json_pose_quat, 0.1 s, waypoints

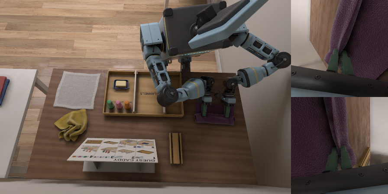R 475 32 26, 79 -16 -59, 58 -10 81, 9. L 511 174 28, 80 -16 -58, -57 12 -82, 8. Base. Camera 764 -419 1157, -38 8 -92, 18 98 1
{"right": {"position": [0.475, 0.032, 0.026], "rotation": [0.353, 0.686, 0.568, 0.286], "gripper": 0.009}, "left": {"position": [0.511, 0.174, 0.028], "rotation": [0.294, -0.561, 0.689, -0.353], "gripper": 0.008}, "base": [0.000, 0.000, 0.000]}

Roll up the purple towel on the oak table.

{"right": {"position": [0.476, 0.032, 0.026], "rotation": [0.357, 0.686, 0.566, 0.286], "gripper": 0.006}, "left": {"position": [0.512, 0.176, 0.027], "rotation": [0.298, -0.561, 0.688, -0.350], "gripper": 0.007}}
